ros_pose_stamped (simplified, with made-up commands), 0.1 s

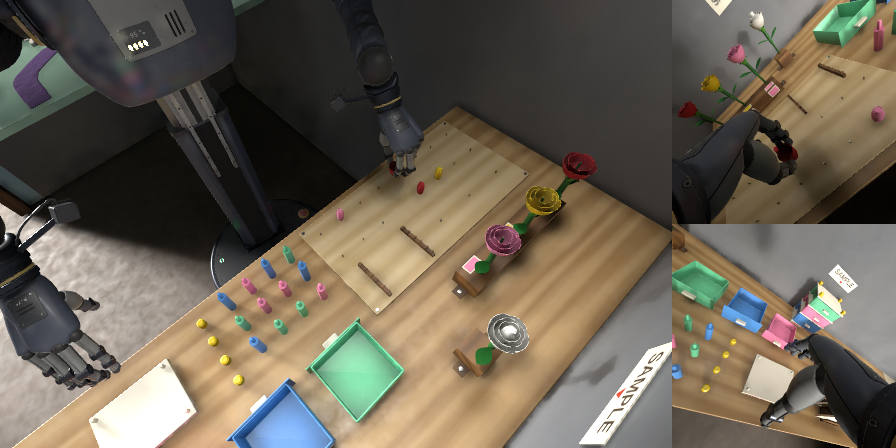R 430 -310 214, 0 0 -100, 100 0 0, 96, tips 15 -12 123, 21 106 124, 4 106 125, -13 107 122, -28 104 102. L 354 322 88, 0 -1 -100, -100 4 0, 21, tips 15 -28 124, 24 -63 126, 6 -65 125, -10 -40 60, -21 -40 54. Base. Camera 772 -32 742, -48 21 -85, 54 84 -10
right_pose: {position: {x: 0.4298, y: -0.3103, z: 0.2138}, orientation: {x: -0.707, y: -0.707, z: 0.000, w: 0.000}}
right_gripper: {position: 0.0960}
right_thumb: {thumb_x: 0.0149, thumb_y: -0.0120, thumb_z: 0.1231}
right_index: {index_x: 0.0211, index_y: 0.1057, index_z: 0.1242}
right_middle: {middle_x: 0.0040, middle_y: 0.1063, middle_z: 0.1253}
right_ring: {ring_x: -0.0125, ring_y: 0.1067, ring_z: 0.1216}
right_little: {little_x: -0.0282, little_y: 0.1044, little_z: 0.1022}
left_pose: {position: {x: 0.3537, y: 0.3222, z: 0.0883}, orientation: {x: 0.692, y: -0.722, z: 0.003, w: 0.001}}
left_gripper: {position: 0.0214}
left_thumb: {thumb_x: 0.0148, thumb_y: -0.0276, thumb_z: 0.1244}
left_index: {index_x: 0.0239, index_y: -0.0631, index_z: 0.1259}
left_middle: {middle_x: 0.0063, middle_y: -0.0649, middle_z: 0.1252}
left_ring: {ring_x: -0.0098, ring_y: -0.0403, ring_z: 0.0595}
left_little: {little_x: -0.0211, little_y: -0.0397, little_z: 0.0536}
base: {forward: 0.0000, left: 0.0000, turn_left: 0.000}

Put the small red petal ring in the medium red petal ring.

right_pose: {position: {x: 0.4303, y: -0.3099, z: 0.2137}, orientation: {x: -0.707, y: -0.707, z: 0.000, w: 0.000}}
left_pose: {position: {x: 0.3839, y: 0.3548, z: 0.1202}, orientation: {x: 0.702, y: -0.713, z: 0.003, w: 0.001}}
left_gripper: {position: 0.0066}
left_thumb: {thumb_x: 0.0158, thumb_y: -0.0364, thumb_z: 0.1225}
left_index: {index_x: 0.0229, index_y: -0.0573, index_z: 0.1239}
left_middle: {middle_x: 0.0063, middle_y: -0.0614, middle_z: 0.1237}
left_ring: {ring_x: -0.0098, ring_y: -0.0404, ring_z: 0.0581}
left_little: {little_x: -0.0207, little_y: -0.0397, little_z: 0.0527}
